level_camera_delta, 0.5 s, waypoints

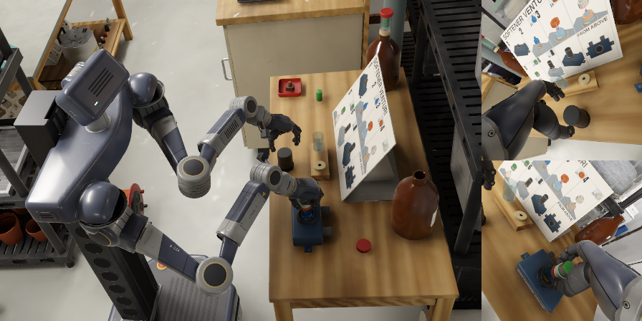R 24 1342 1028, 0 100 0, 93 0 37, 27, tips 15 24 124, 24 66 126, 6 67 125, -10 43 56, -22 42 51. L -26 1351 1287, 0 100 0, -94 0 -34, 64, tips 15 -7 124, 24 -86 125, 6 -86 125, -10 -40 66, -22 -39 60. Base. Camera 1462, -9 74 67, 99 13 0

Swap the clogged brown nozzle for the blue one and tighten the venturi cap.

R500507501500500500485t501516496i498491498m500492497r500500500l500500500 L498541502500500500501t500500500i500500500m500500500r500500500l500500500 B500500500
